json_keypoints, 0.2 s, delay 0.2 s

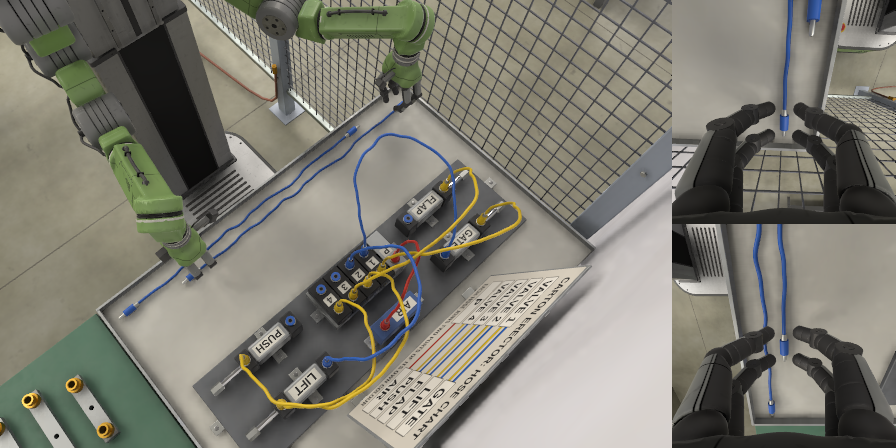R 460 -241 60, 0 3 -100, 100 3 0, 20, tips 18 -18 146, 18 18 146, -18 18 146, -18 -18 146. L 447 392 59, 1 -3 -100, -100 -2 -1, 19, tips 18 18 147, 18 -18 147, -18 -18 147, -18 18 147. Base. Camera 948 -294 1159, -29 28 -91, 67 74 1
{"right": {"points": [460.2, -245.0, 180.1, 440.6, -242.0, 60.1, 480.1, -240.8, 60.2], "thumb": [18.5, -17.6, 146.5], "index": [18.4, 17.9, 146.3], "middle": [-18.4, 17.7, 146.5], "ring": [-18.4, -18.2, 146.3]}, "left": {"points": [446.2, 395.1, 179.3, 427.7, 391.4, 59.2, 467.2, 392.2, 59.6], "thumb": [18.4, 17.8, 146.6], "index": [18.4, -17.7, 146.8], "middle": [-18.4, -18.4, 147.1], "ring": [-18.4, 18.3, 146.7]}, "base": [0.0, 0.0, 0.000]}

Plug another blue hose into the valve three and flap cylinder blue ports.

{"right": {"points": [459.8, -245.5, 157.7, 446.7, -242.1, 37.7, 473.1, -241.8, 37.7], "thumb": [18.5, -13.1, 145.0], "index": [18.4, 12.0, 144.3], "middle": [-18.4, 10.7, 144.4], "ring": [-18.4, -12.2, 144.3]}, "left": {"points": [446.7, 394.1, 158.9, 433.7, 390.4, 39.0, 459.9, 391.4, 39.0], "thumb": [18.4, 13.8, 145.6], "index": [18.4, -10.7, 144.9], "middle": [-18.4, -11.3, 145.1], "ring": [-18.4, 12.3, 144.7]}, "base": [0.1, 0.0, 0.000]}
